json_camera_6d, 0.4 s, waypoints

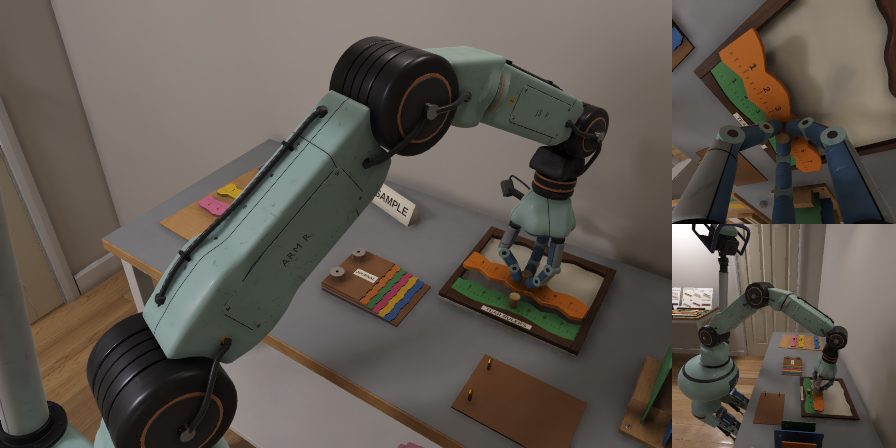R 308 82 908, -9 87 48, 99 13 -5, 8, tips 0 -12 146, 9 6 145, -12 6 146. Base. Camera 665, -2 -80 -60
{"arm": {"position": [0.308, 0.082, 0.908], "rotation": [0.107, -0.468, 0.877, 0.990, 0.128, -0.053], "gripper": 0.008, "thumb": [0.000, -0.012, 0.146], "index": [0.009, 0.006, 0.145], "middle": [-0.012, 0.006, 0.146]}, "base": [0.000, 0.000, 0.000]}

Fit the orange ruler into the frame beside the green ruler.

{"arm": {"position": [0.307, 0.083, 0.909], "rotation": [0.092, -0.475, 0.875, 0.992, 0.115, -0.042], "gripper": 0.000, "thumb": [-0.001, 0.001, 0.139], "index": [-0.006, -0.001, 0.136], "middle": [0.007, -0.006, 0.134]}, "base": [0.000, 0.000, 0.000]}
